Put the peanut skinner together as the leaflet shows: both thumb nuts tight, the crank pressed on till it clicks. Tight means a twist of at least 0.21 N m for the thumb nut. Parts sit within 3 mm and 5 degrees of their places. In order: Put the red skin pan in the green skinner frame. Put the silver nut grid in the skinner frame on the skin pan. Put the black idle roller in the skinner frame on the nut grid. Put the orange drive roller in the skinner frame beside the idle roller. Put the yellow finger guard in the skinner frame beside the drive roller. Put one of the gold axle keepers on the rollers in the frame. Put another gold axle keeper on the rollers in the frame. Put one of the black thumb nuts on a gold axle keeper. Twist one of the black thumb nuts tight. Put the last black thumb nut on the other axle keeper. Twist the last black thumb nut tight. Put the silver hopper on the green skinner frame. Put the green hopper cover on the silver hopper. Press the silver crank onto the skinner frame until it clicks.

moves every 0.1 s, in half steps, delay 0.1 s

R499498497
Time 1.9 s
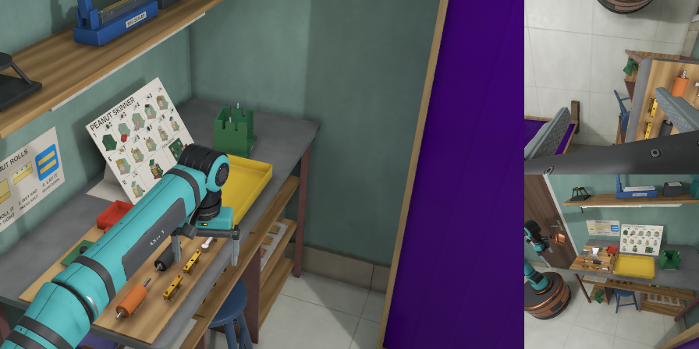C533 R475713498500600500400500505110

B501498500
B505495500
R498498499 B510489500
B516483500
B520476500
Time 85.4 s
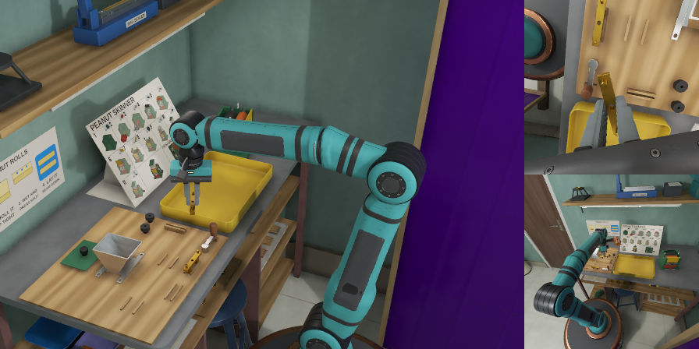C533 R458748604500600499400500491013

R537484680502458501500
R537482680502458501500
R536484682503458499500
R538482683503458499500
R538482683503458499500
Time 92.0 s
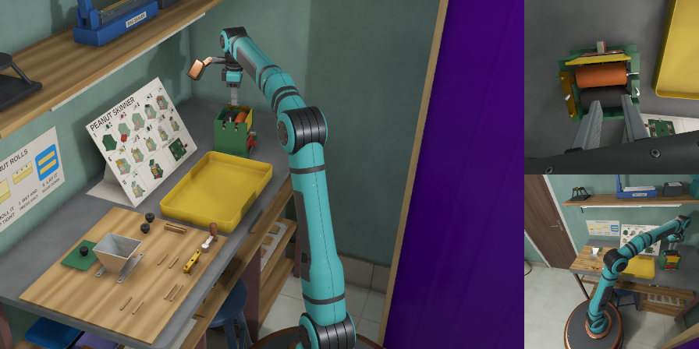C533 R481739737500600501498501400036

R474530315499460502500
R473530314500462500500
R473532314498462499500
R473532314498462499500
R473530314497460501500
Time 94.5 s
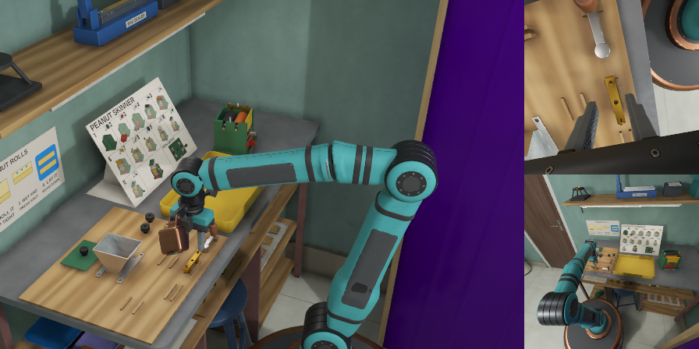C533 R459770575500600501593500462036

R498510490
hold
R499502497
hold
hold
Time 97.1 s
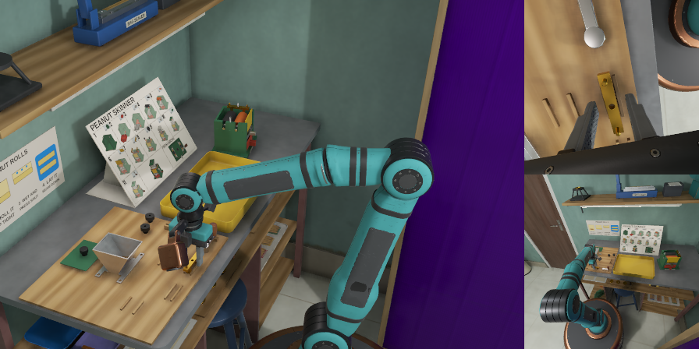C533 R458779573500600500593500463036

hold
hold
R501488498
R501470498
R501446503
R504422511500502500500
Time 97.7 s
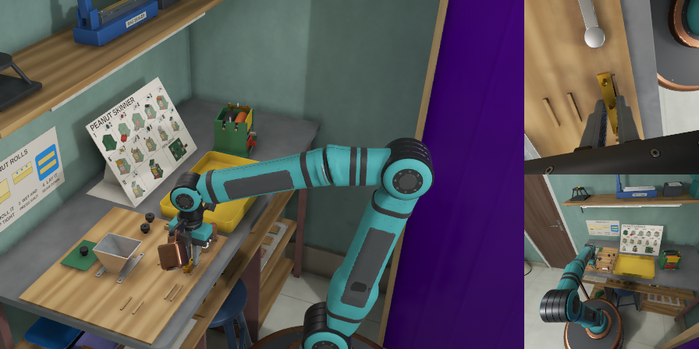C533 R458778573500600500593500463013

R507410530500508500500
R510412556501514498500
R514424588501522498500
R517442618503530499500
R522456643503536499500
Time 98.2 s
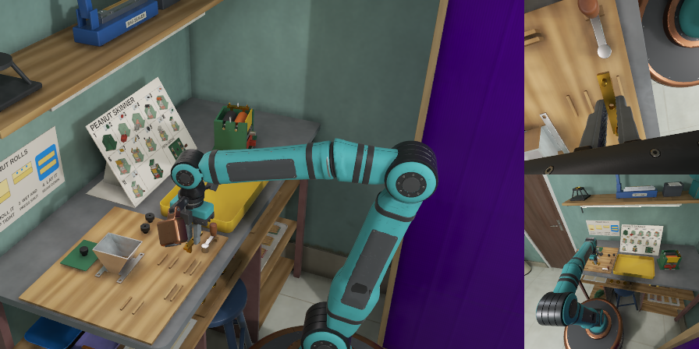C533 R459762582500600499590500456013

R524466662503542499500
R527472673503544499500
R527476679503546499500
R528478680503546499500
R529478683503546499500
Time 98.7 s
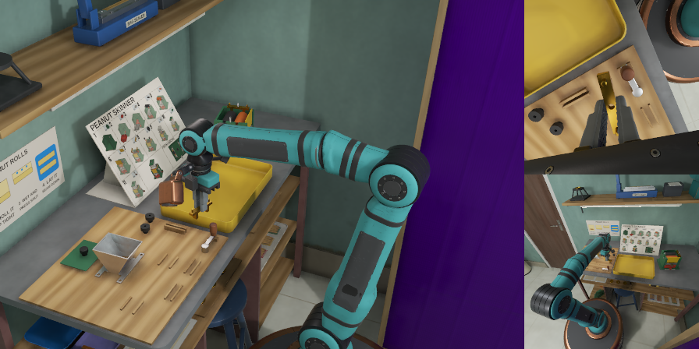C533 R463756613499600499575500434013

R529478683503544499500
R529476683503544499500
R529476683503546499500
R530476681503546499500
R530476681503546499500
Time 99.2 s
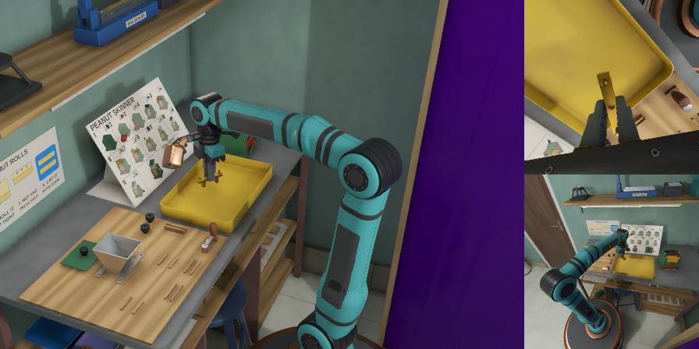C533 R466752644499600499555500416013

R530478681503546499500
R529478683503546499500
R529478683501546498500
R529476683501546498500
R530476681501544498500
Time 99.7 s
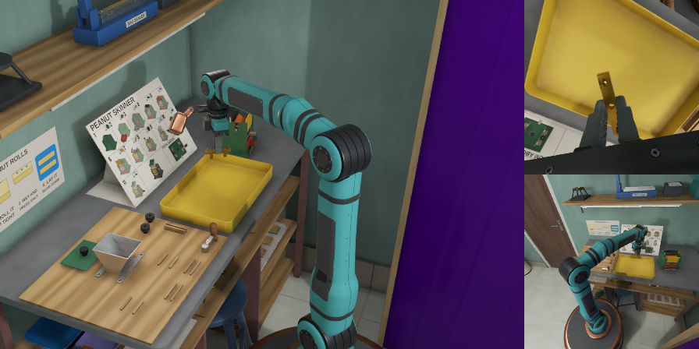C533 R471748678499600499527500404013

R530476681503544499500
R530478681503544499500
R527480673503544499500
R526484658503540499500
R522488634503534499500
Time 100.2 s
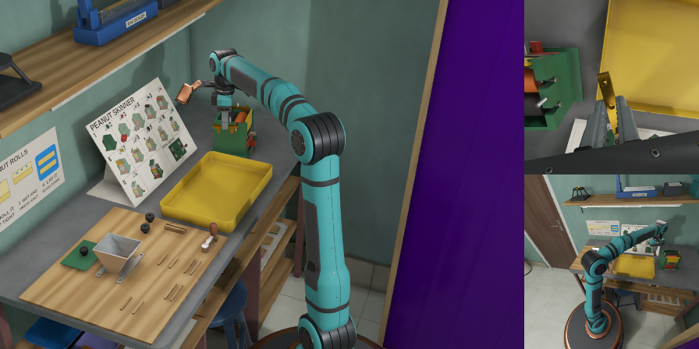C533 R475744712499600499498499400013

R519494606503526499500
R513500576501520498500
R508506547
R505508525500506500500
hold
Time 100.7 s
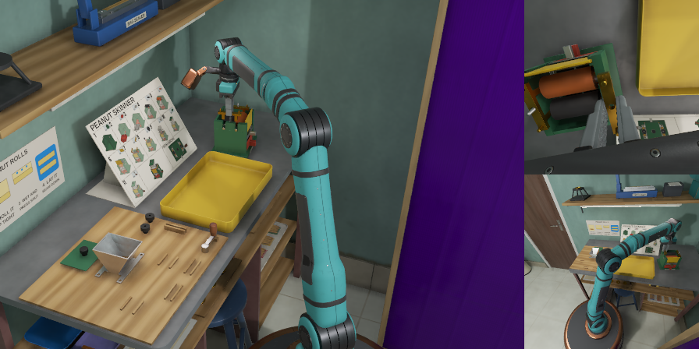C533 R478743732500600500481500402013

R502502501
hold
hold
hold
hold
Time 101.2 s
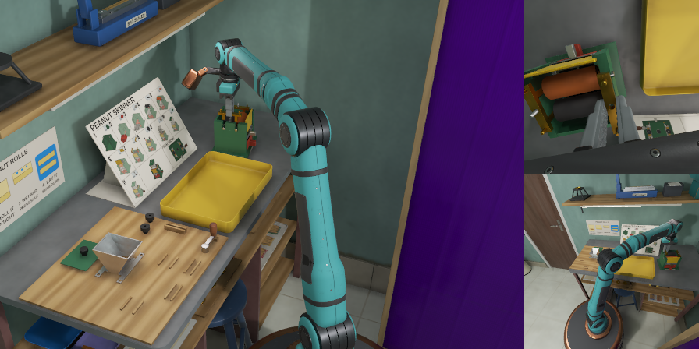C533 R478745734500600500480500402013

hold
hold
R504496497
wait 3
R503500499
R503506499502502501500
R503512499
R502516496
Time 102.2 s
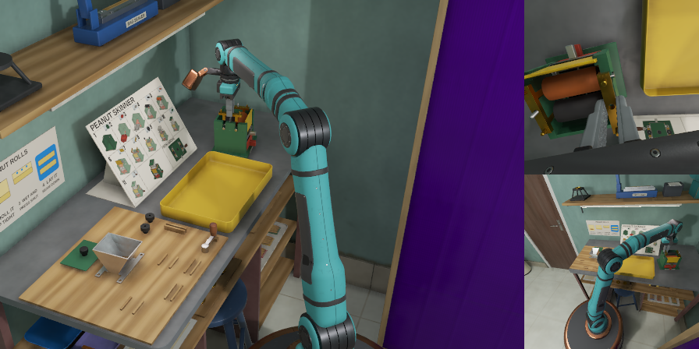C533 R478745734500600500480500402013

R502516496
hold
hold
hold
hold
